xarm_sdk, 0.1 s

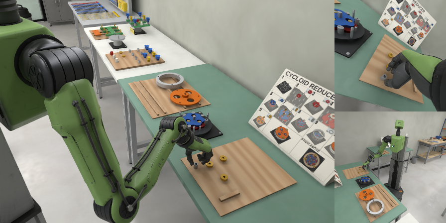R 432 -319 890, 0 -2 -100, 84 -54 1, 26, tips 15 26 124, 24 67 125, 6 68 125, -10 40 66. Base. Camera -163 -653 1570, 64 52 -56, 64 -77 2
arm.set_servo_cartesian([432.2, -318.9, 889.6, 179.2, 0.8, 57.1])
arm.set_gripper_position(230)
arm.move_thumb(14.6, 26.4, 124.2)
arm.move_index(24.2, 67.3, 125.3)
arm.move_middle(6.0, 67.6, 125.1)
arm.move_ring(-10.0, 40.3, 66.1)
base.move(0.0, 0.0, 0.0)

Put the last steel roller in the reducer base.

arm.set_servo_cartesian([434.6, -313.6, 878.8, 179.7, 0.5, 57.8])
arm.set_gripper_position(232)
arm.move_thumb(14.7, 26.3, 124.2)
arm.move_index(24.2, 67.4, 125.3)
arm.move_middle(5.9, 67.6, 125.1)
arm.move_ring(-10.0, 40.3, 66.2)
